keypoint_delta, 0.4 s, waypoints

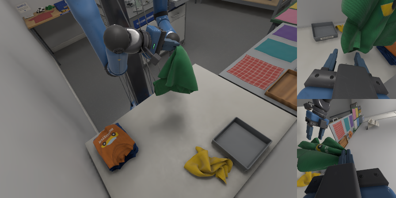R 47 310 485, 78 47 42, 42 -88 22, 4. L 89 559 557, 12 53 -84, -99 0 -14, 55. Base. Camera 796, -13 78 61, 99 16 0

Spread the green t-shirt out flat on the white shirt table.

R499500499498503500502495502 L512518463499500501499500501 B500500500
